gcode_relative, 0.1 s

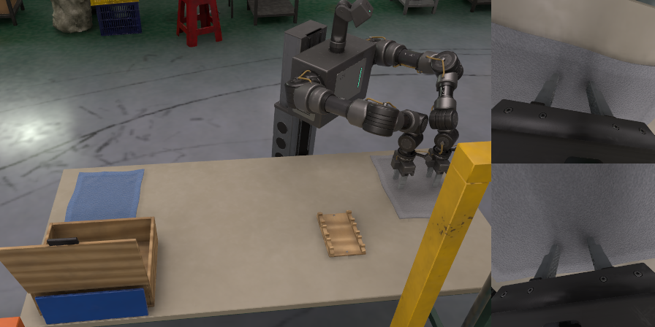R 479 -88 19, 0 0 -100, 76 -65 0, 49. L 571 20 18, 0 0 -100, 76 -65 0, 50. Base. Camera 1008 -1559 1259, -53 57 -63, 72 69 1

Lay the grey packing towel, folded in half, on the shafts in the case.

T1 G91 G1 X0.6 Y0.0 Z-1.5
T2 G91 G1 X0.1 Y0.3 Z-1.4
